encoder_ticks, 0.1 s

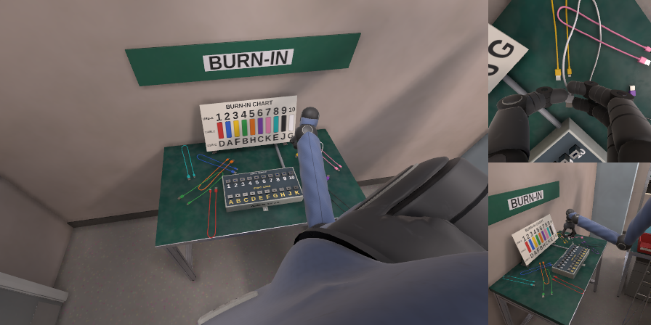R joints 9 17 34 91 16 -101 112, 596 -762 81, 4 -15 -99, -96 -29 0, 2, tips 0 -15 159, 15 5 160, -15 15 161. Torso joints 940. Base. Head -35 50. Camera 119 -54 951, 52 -36 -77, -57 -82 0
2147,2236,2433,3085,2232,902,3321,2,0,-15,159,15,5,160,-15,15,161,940,0,0,2048,1651,2618

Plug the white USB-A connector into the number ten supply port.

2059,2233,2357,3214,2218,1049,3306,0,0,-4,153,15,-2,156,-15,5,156,940,0,0,2048,1652,2617
